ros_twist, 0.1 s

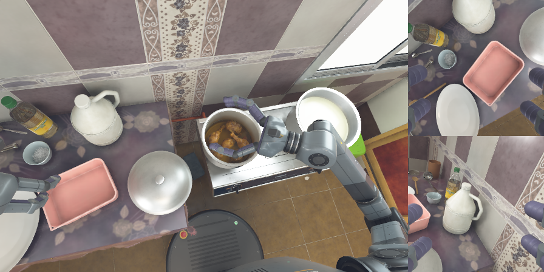R 511 21 1189, 50 83 -23, 85 -43 30, 117, tips 22 -70 176, 22 65 176, -22 65 176, -22 -65 176. L 439 511 1269, 36 4 -93, -56 -79 -25, 117, tips 22 70 176, 22 -66 176, -22 -66 176, -22 66 176. Camera 283 194 1820, 30 -16 -94, -20 -97 11

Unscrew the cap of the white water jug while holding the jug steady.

right_twist: {linear: {x: 0.141, y: 0.172, z: -0.097}, angular: {x: -0.27, y: 0.04, z: 0.10}}
right_gripper: {position: 0.099}
right_thumb: {thumb_x: 0.000, thumb_y: 0.023, thumb_z: 0.002}
right_index: {index_x: 0.000, index_y: -0.024, index_z: 0.002}
right_middle: {middle_x: 0.000, middle_y: -0.024, middle_z: 0.002}
right_ring: {ring_x: 0.000, ring_y: 0.024, ring_z: 0.002}
left_twist: {linear: {x: 0.182, y: -0.040, z: -0.115}, angular: {x: -0.03, y: 0.25, z: 0.14}}
left_gripper: {position: 0.101}
left_thumb: {thumb_x: 0.000, thumb_y: -0.023, thumb_z: 0.000}
left_index: {index_x: 0.000, index_y: 0.034, index_z: 0.000}
left_middle: {middle_x: 0.000, middle_y: 0.034, middle_z: -0.001}
left_ring: {ring_x: 0.000, ring_y: -0.034, ring_z: -0.001}
